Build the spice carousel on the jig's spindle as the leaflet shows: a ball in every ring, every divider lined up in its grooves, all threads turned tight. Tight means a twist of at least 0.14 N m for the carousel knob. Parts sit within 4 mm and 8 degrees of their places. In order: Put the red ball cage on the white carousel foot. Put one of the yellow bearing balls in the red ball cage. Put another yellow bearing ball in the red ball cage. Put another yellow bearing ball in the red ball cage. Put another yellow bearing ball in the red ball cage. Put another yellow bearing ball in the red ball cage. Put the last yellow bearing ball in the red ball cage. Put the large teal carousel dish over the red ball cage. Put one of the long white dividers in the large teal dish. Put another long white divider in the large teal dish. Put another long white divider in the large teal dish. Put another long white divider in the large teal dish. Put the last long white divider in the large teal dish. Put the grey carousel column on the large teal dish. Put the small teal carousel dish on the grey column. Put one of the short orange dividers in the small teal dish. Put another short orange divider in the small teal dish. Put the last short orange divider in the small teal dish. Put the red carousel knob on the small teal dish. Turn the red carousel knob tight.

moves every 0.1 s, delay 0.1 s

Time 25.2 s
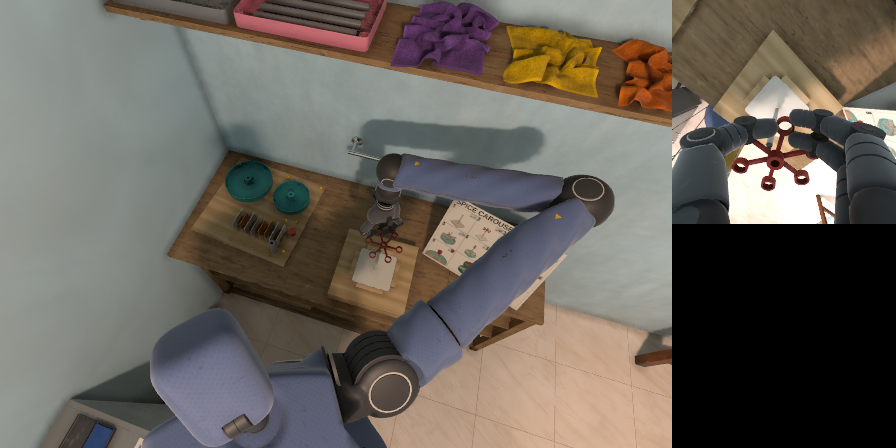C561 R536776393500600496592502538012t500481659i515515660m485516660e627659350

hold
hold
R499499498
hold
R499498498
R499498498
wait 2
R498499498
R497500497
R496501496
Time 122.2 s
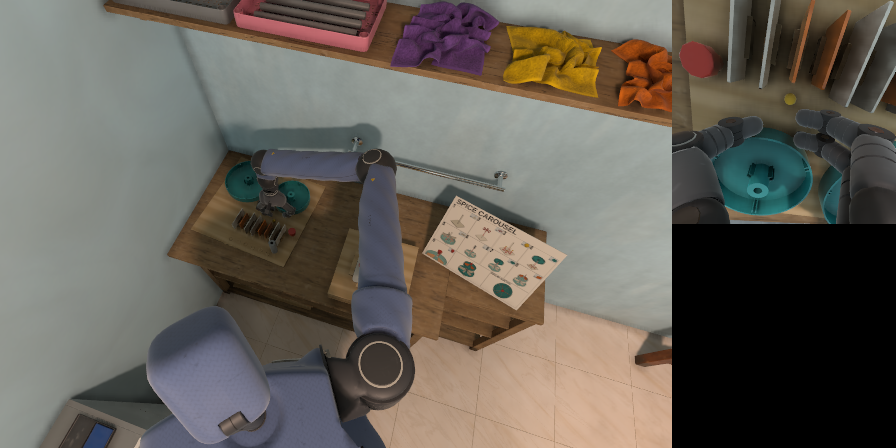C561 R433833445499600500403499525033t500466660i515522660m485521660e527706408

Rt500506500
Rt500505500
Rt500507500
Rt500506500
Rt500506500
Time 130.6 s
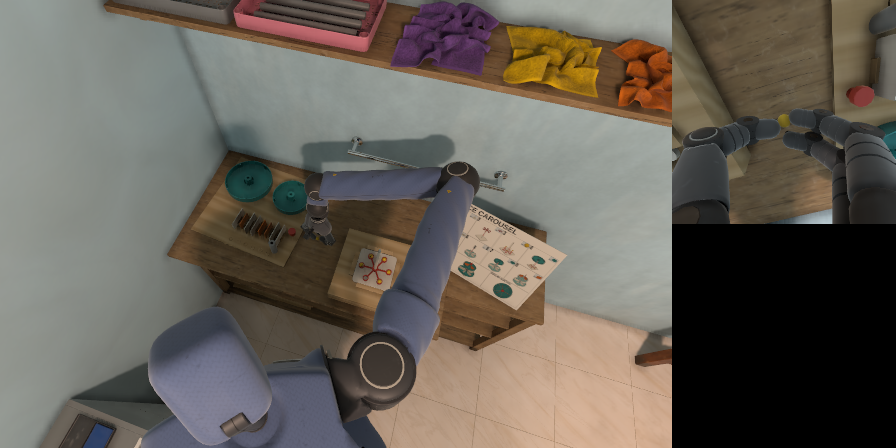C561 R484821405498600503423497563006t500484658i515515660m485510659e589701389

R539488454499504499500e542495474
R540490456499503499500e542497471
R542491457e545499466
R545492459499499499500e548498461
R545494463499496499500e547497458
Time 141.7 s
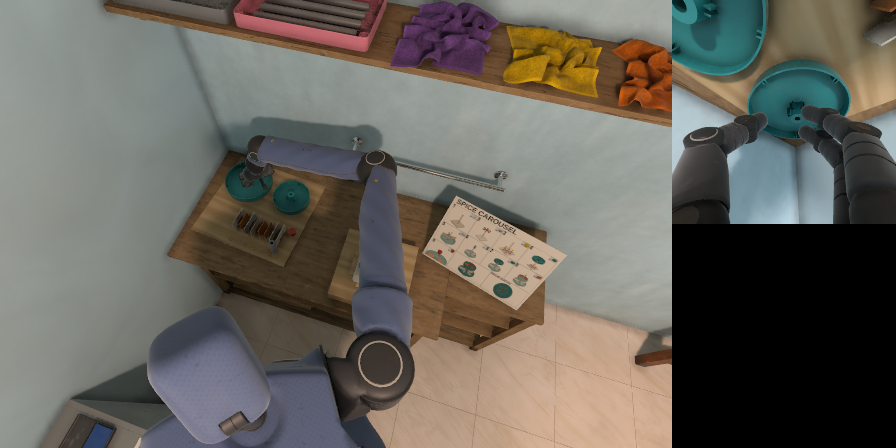C561 R407815482481589541408499460042t500467677i515531678m485531678e520709408

R469512524501509500500
R477513517502507500500
R489513508
R497509503
R501504501
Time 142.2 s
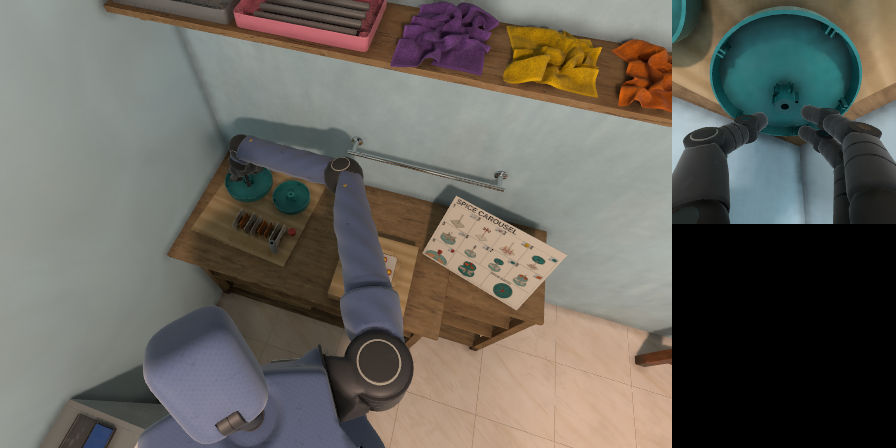C561 R397822491486589543405499470042t500467677i515531678m485532678e503714406

R499501499
hold
hold
hold
hold
hold
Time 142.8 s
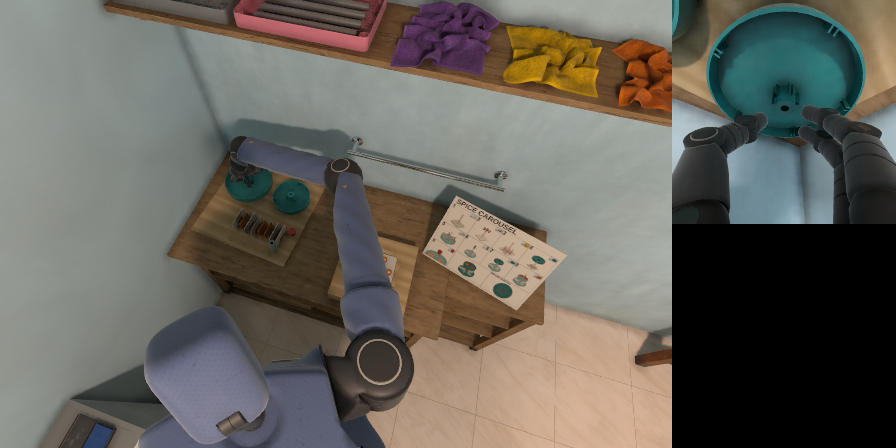C561 R396823491485589544405499470042t500467677i515531678m485532678e503714406

hold
R501507498
R501515498500501499500
R501518498
R499513499
R500508499
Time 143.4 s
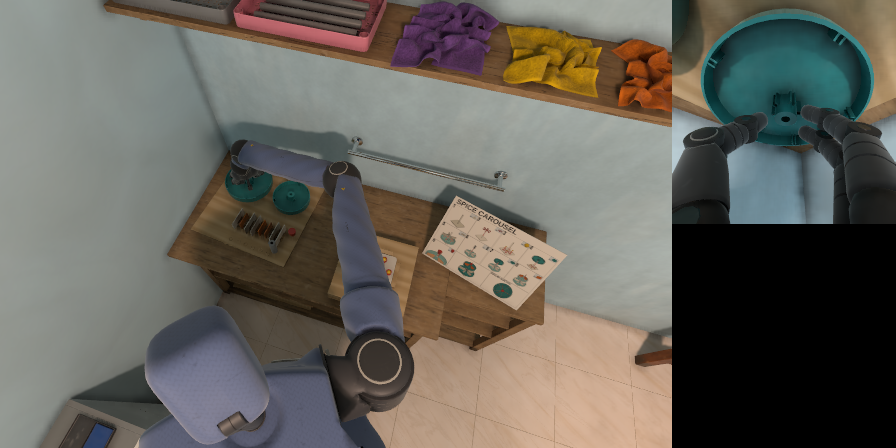C561 R397829490487589543404500470042t500467677i515531678m485532678e501718405

R500501499
hold
hold
Rt500504500i500496500m500496500
Rt500505500i500495500
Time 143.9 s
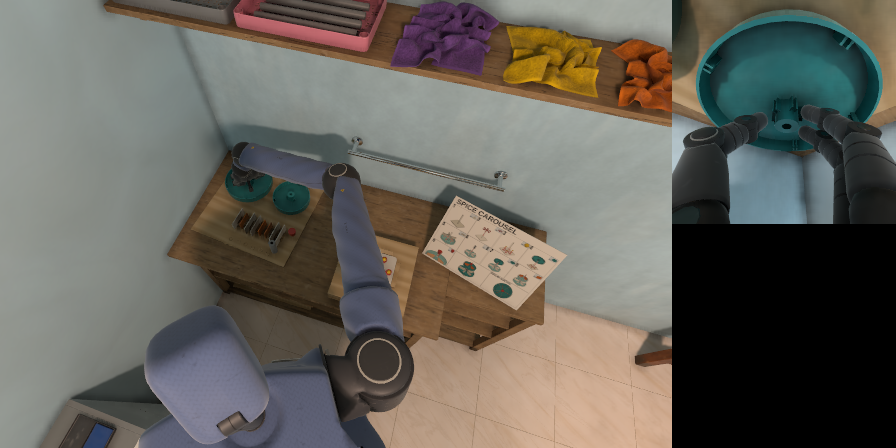C561 R397830491487589544404500470042t500467677i515531678m485531678e501719405

Rt500505500m500496500
Rt500505500i500495500m500496500
Rt500505500i500495500m500496500
Rt500505500i500495500m500496500
Rt500505500i500500501m500496500
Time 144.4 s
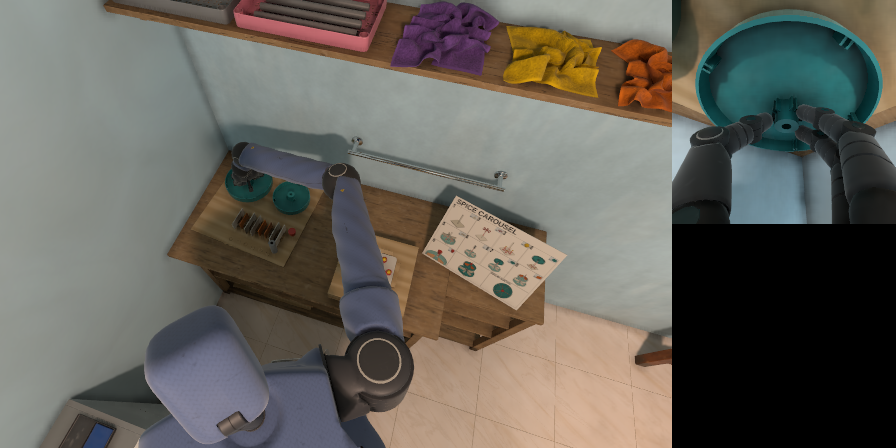C561 R397830490487589544404500470027t500475677i515524678m485525678e501719405

Rt500501500i500501500m500495500
Rt500504498i500496498m500497499
Rt500512495i500489496m500491497
Rt500519492i500485495m500486495
Rt500515494i500489497m500489496
Ri500489497
Rt500514495
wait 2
R500488498
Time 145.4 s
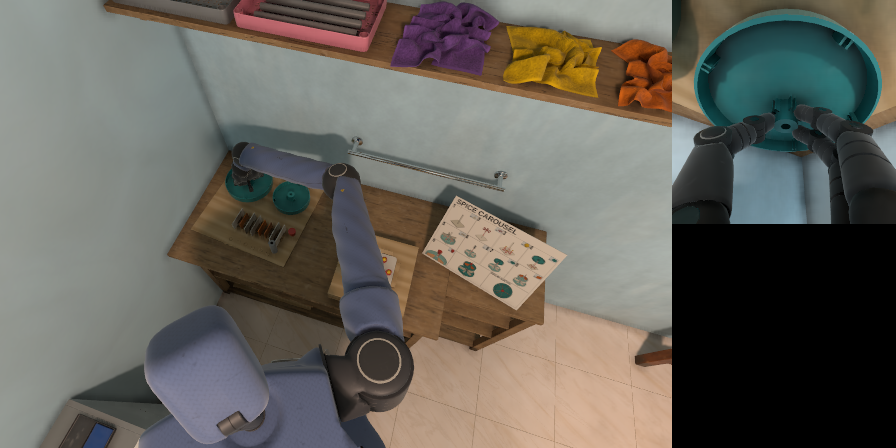C561 R397831491486589543405500470022t500478676i515522677m485523678e501719405

R501477497500499500500e503487503
R510466490500498500500t500515494i500488496m500488496
R521461481500496500500
R533466472500494500500t500518493i500487495m500487495
R540476466499492500500t500520492i500485495m500485495
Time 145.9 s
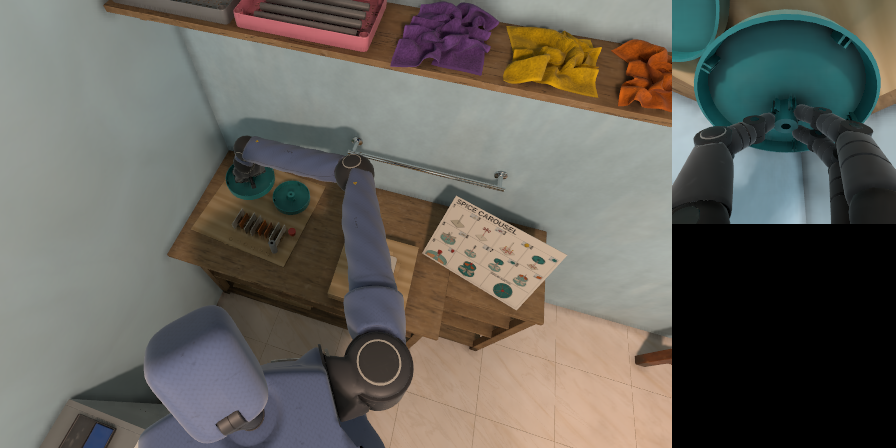C561 R405815483484589543406500465022t500478676i515522678m485523678e517709408

R543483462499491500500i500484494m500484494e559488499
R542483463499491500500
R542482463499490499500
R544481463499490499500
R543480464499489500500e558490486
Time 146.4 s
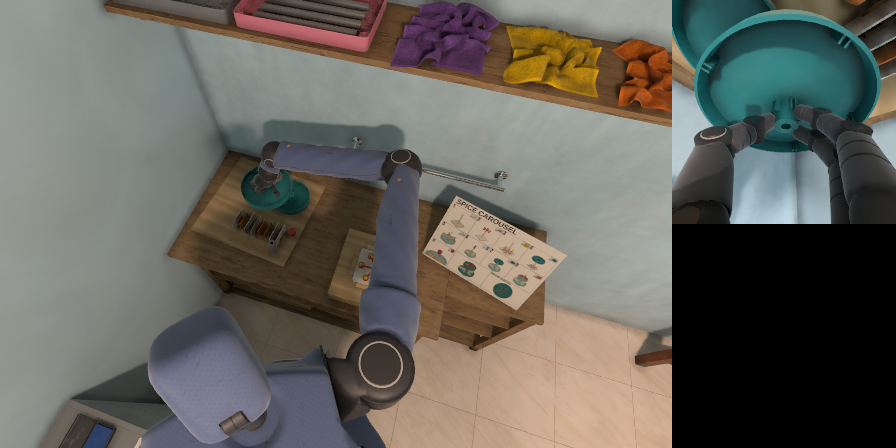C561 R428806463477589540414500449021t500478676i515522677m485523677e551703404

R543480465499489500500e558487484
R542479465499488500500
R542480465499488499500
R542477466500488500500
R541477466499488500500
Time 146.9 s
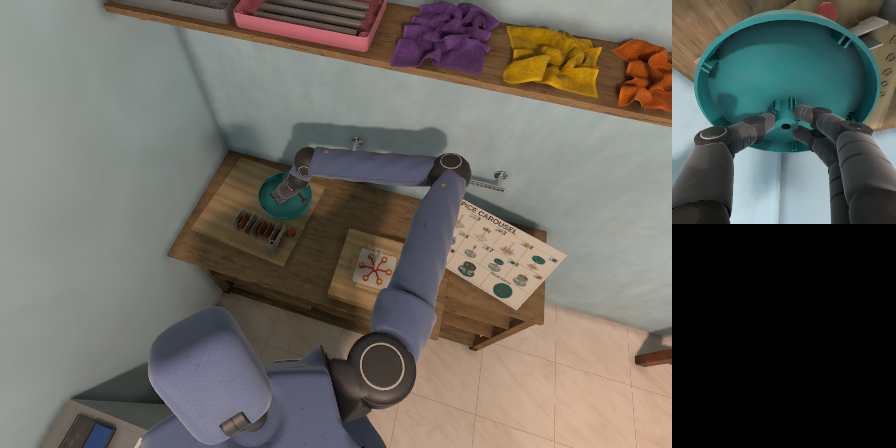C561 R451795445469589534427500432021t500478676i515522677m485523677e581696393

R542477466499487500500e554487470
R541476467499487500500
R541476467499487499500
R542476467499487499500
R541478467499487500500
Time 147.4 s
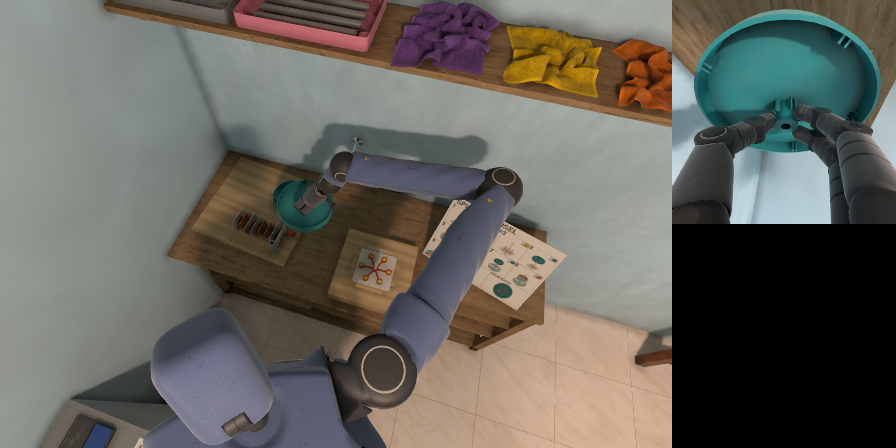C561 R473784427462589526444500417021t500478676i515522677m485523677e608691376

R541477467499486500500e547494457
R541477467499486500500e542492456
R541478467499487500500e541494454
R542480467499487499500
R543478468500486499500
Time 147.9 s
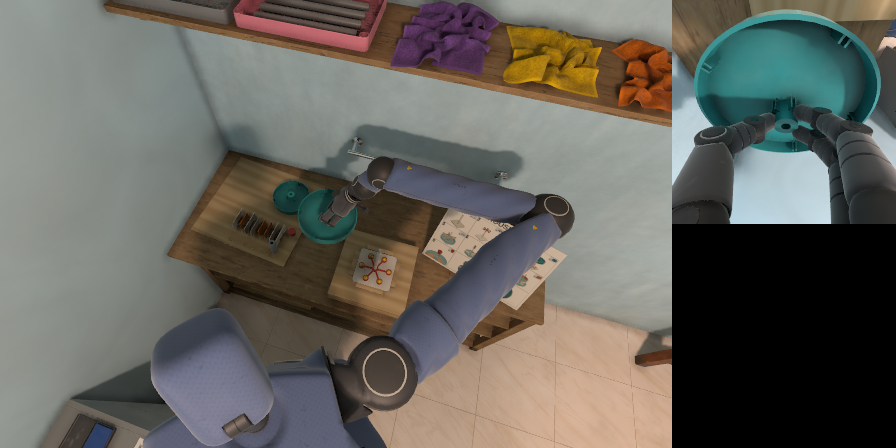C561 R496772409457589516466500406021t500478676i515522677m485523677e631687352

R543483467500487500500
R544483467499487500500
R544486466499486499500
R543489468499486499500
R544493468499487500500
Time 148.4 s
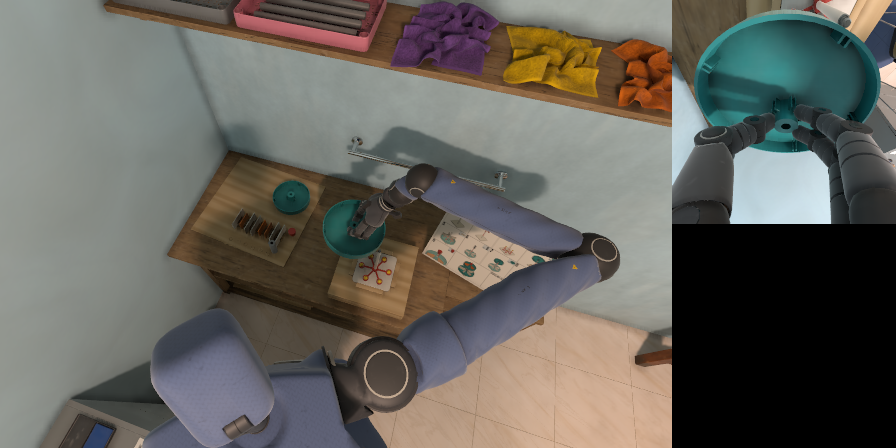C561 R520765391454589505490500400021t500478676i515522677m485523677e647690325

R542496470499488500500
R536498474499489499500
R529500479499491499500
R517504487499495500500
R509506493499497500500
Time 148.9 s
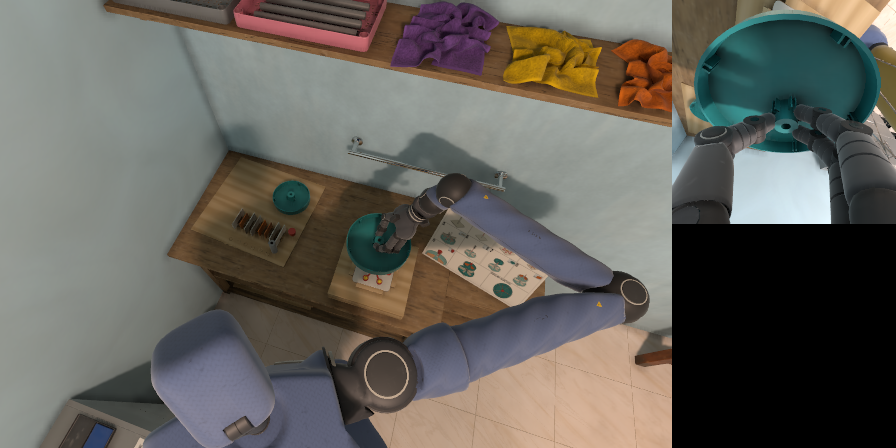C561 R537765378454589497507500400021t500478676i515522677m485523677e654692306

R503504497
hold
R499498498500500499500
R499498498
hold
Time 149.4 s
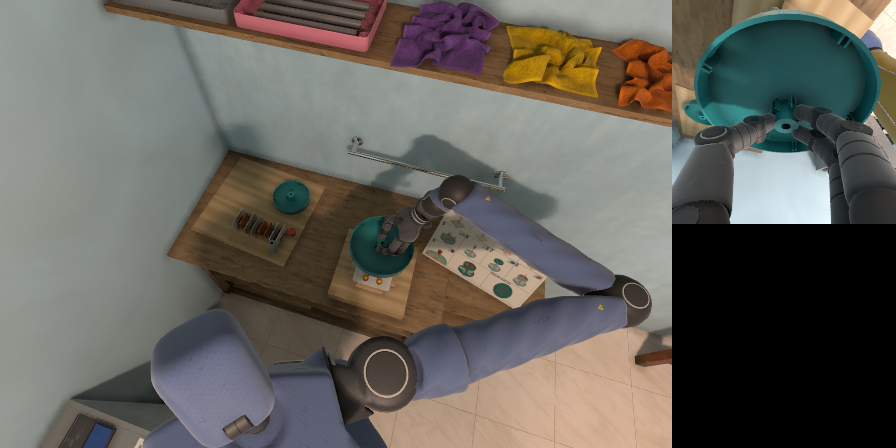C561 R538767378455589495508499400021t500478676i515522677m485523677e654692305

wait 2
R499500499
R499502499500500499500
R499503499
R498503499500500499500
R499502498
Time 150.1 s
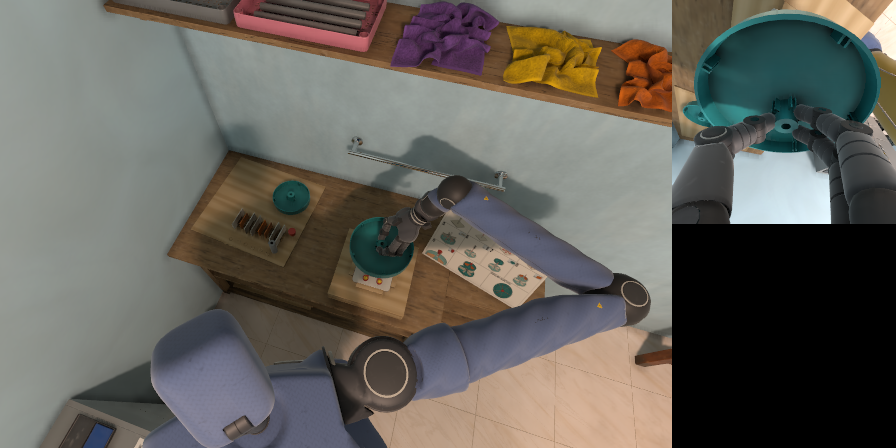C561 R538769378455589495508499400021t500478676i515522677m485523677e653692307

R499501498500500499500
R499501498
R499502499
R500503499
R500503499
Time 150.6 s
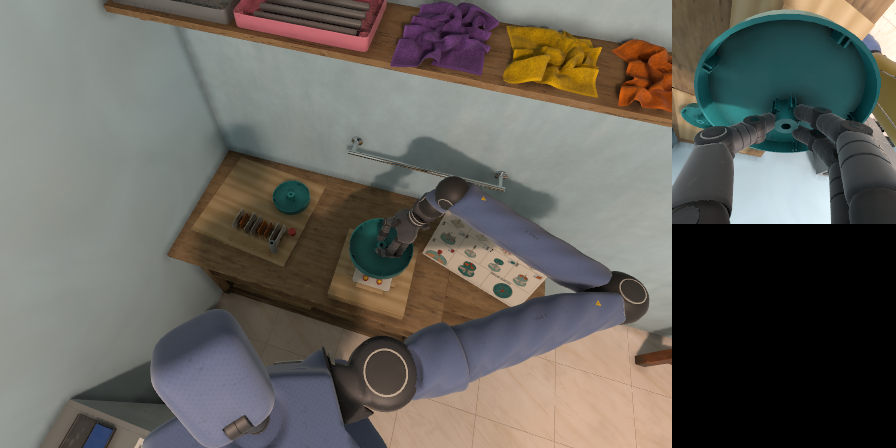C561 R538771378456590495508498400021t500478676i515522677m485523677e653692307

R499503499
R499504499
R499504499
R499503499
R499503498
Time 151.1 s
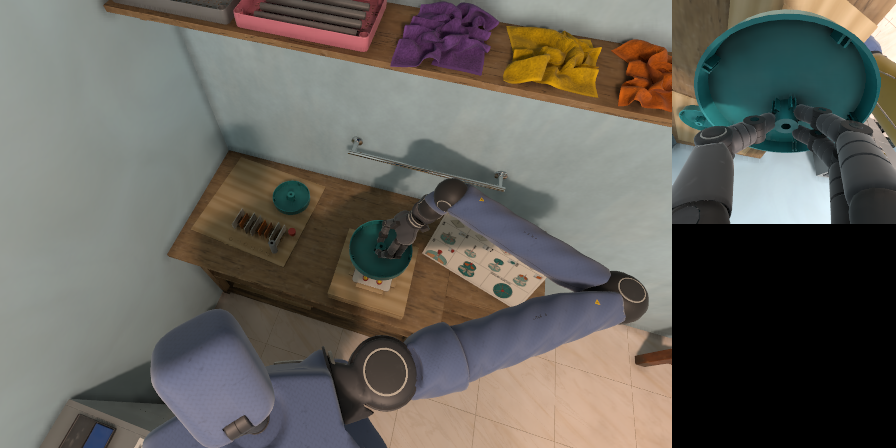C561 R538774378456590495508498400021t500478676i515522677m485522677e653692308

R500502498
hold
hold
R499498499
hold
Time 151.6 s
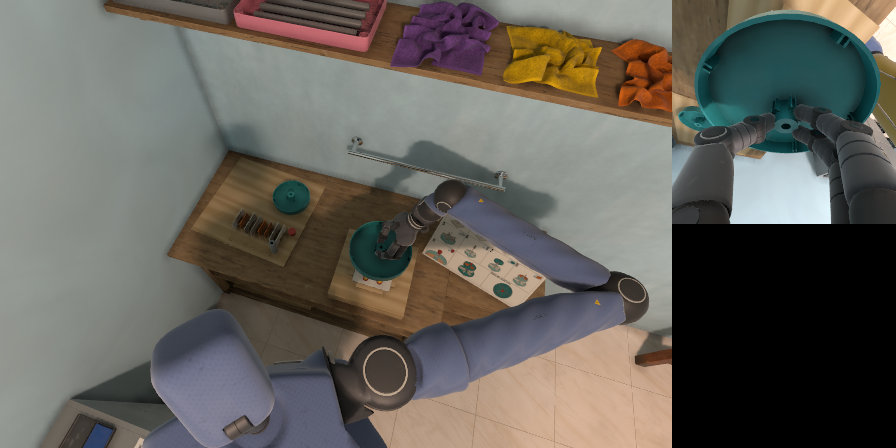C561 R538775378456590495508499400021t500478676i515522677m485522677e653692307

hold
R499507499
R499518498
R500526498
R500529499500500500500
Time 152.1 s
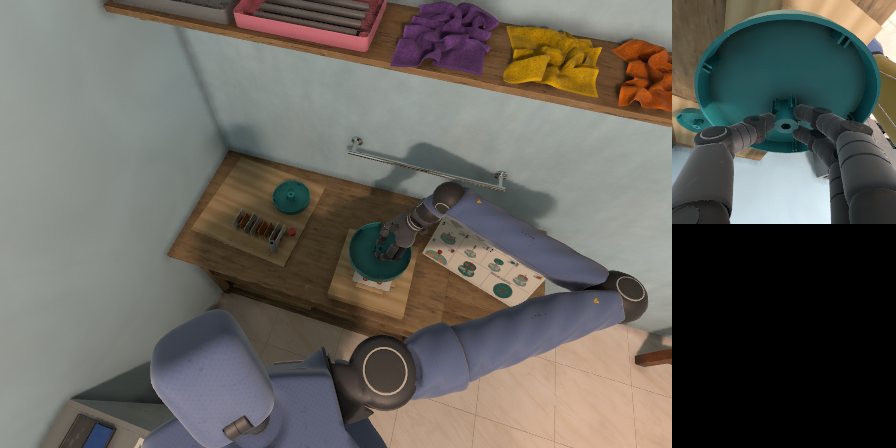C561 R537781378456590495508498400021t500478676i515522677m485522677e653693308

R500530499
R500530498500501499500
R500530498
R499530498
R499530499
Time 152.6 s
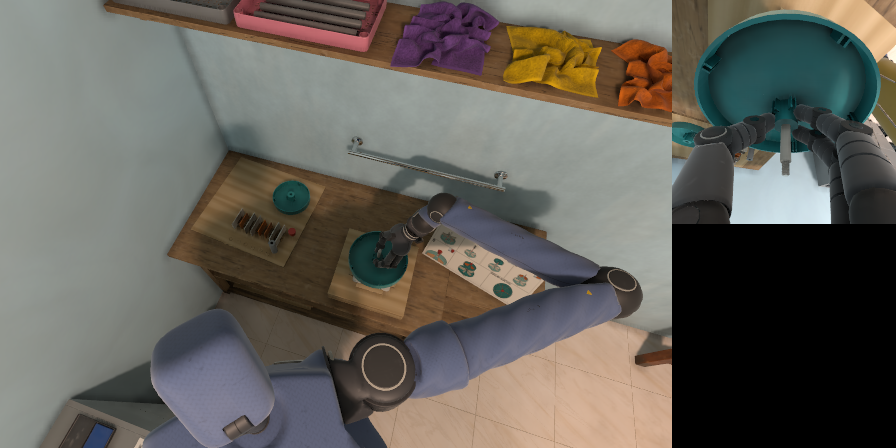C561 R538798378457590494508497400021t500478676i515522677m485522677e652694312

R500528499
R500522499
R500514498500500499500
R500506498
hold
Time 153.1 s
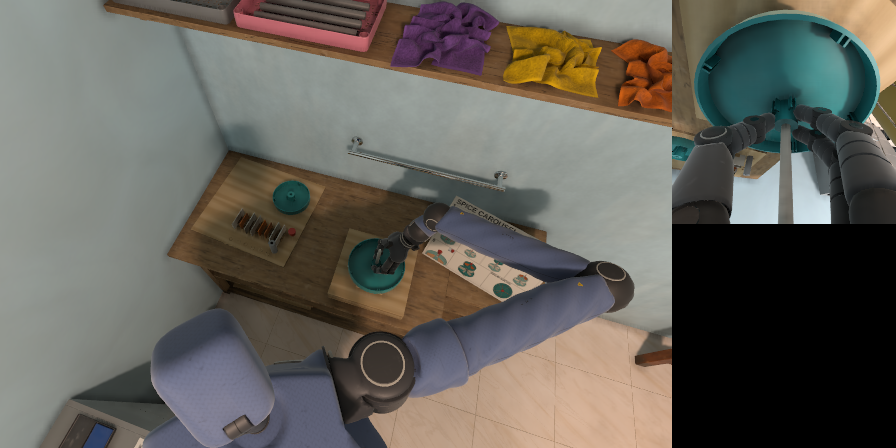C561 R538811378457590494508497400021t500478676i515522677m485522677e650696315

hold
hold
hold
R500499499
R500501499
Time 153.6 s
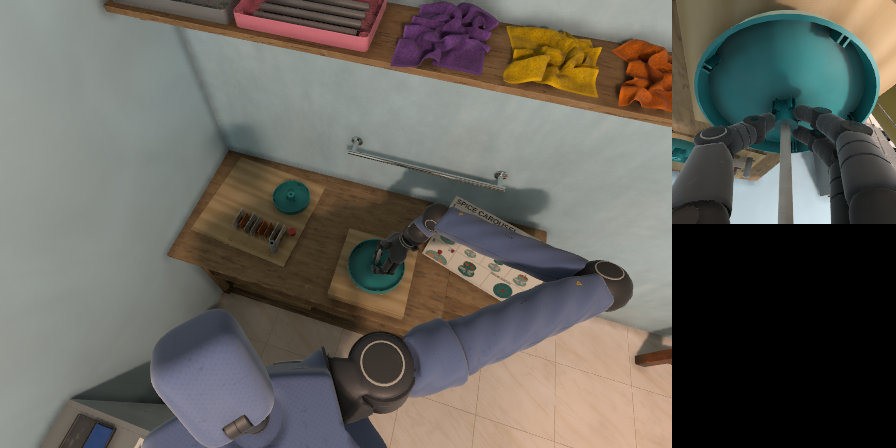C561 R538812378458590494508497400021t500478676i515522677m485522677e650696315

R500502499
R500502499
R500502498
R500498499
hold
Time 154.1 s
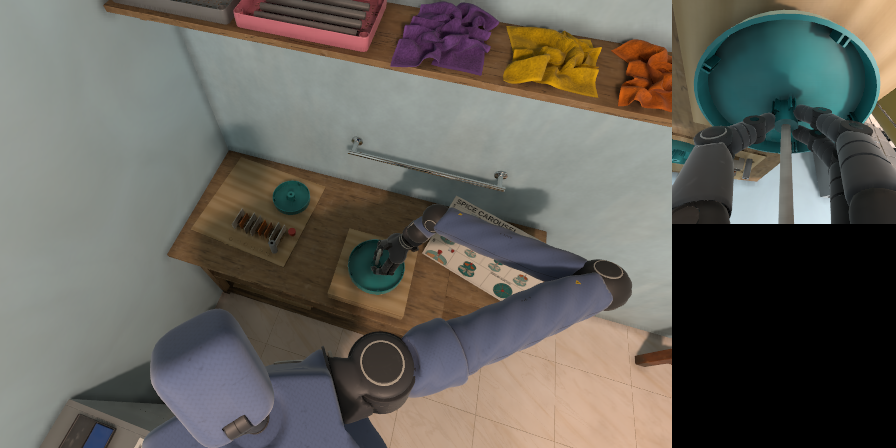C561 R538813378457590494508497400021t500478676i515522677m485522677e650696316

hold
hold
hold
Ri500485495m500483494
Rt500518493i500487496m500485495
R500499498t500508497i500494498m500493498
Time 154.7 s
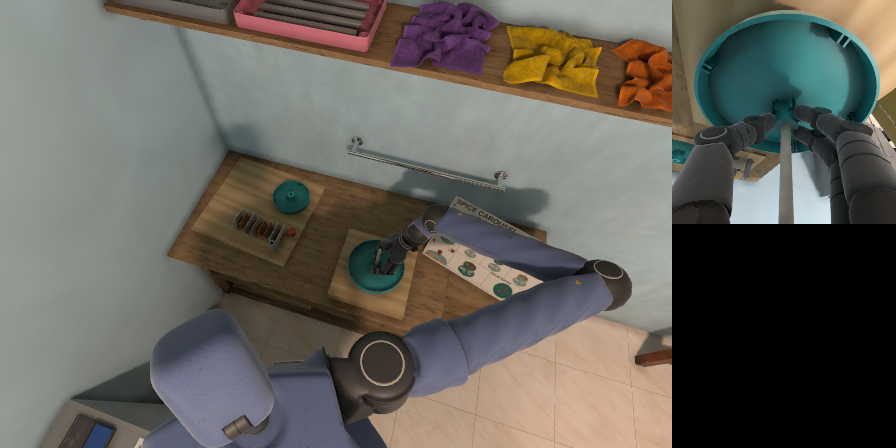C561 R538813378458590494508497400021t500478676i515522677m485522677e650696316

Rt500499500i500501500m500501500
Rt500498500i500502500m500502500
Rt500498500i500503500m500503500
R499499499t500497500i500504500m500504500
Rt500491500i500508500m500508500
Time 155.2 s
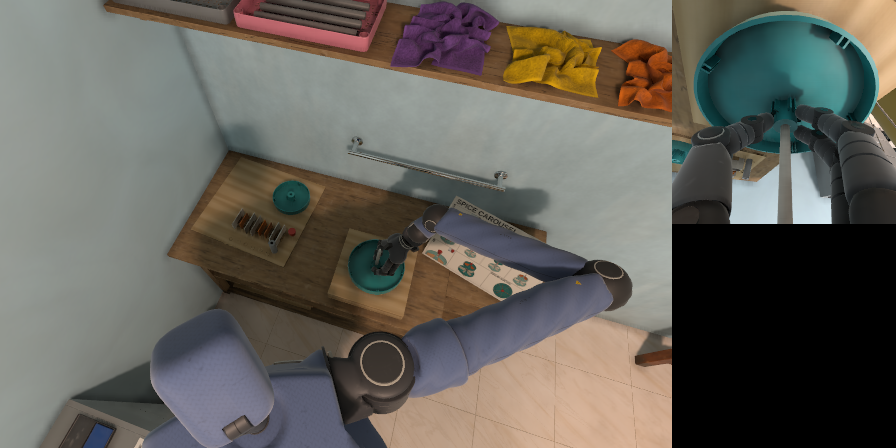C561 R538813377458590494508497400028t500475676i515525678m485526677e650696316

R499498499t500491500m500506500
Rt500494500
Rm500502500
hold
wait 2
R503492499
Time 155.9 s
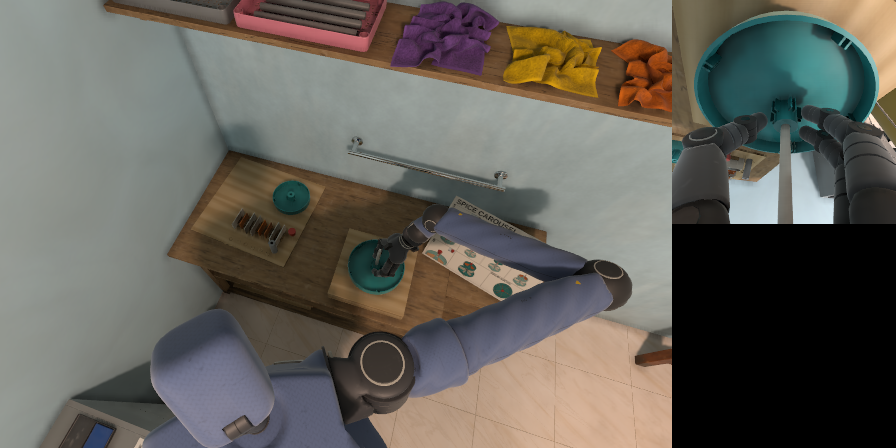C561 R538813378458590494508497400043t500466676i515532678m485532678e650696316

R507483500
R514478501
R519477501
R519480501
R515486501
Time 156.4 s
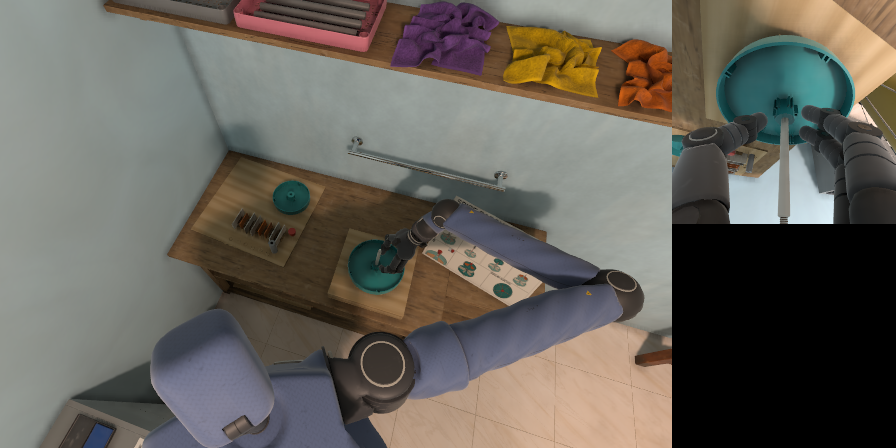C561 R546803378457590495508498400043t500466676i515532678m485532678e653693307

R508493501
hold
hold
hold
hold
R498498501 B499500499
